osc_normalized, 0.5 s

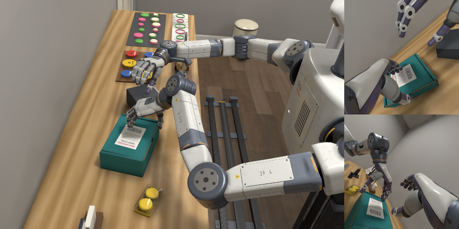R 583 -255 212, 32 72 -61, 25 56 79, 70, tips 15 4 124, 21 89 125, 4 89 125, -13 89 122, -28 91 109. L 566 -144 137, 2 -9 -100, -98 20 -4, 79, tips 15 0 124, 21 -94 125, 4 -94 126, -13 -94 122, -28 -95 107. Camera 510 754 893, -3 -78 -62, -100 -2 7

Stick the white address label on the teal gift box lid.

[0.000, 0.000, 0.000, 0.000, 0.000, 0.000, -0.46, 0.000, 0.000, 0.000, 0.000, 0.000, 0.000, 0.000, 0.000, 0.000, 0.000, 0.000, 0.000, 0.000, 0.000, 0.000, 0.118, 0.643, 0.251, 0.000, 0.000, 0.000, -0.65, 0.000, 0.000, 0.000, 0.000, 0.000, 0.000, 0.000, 0.000, 0.000, 0.000, 0.000, 0.000, 0.000, 0.000, 0.000]
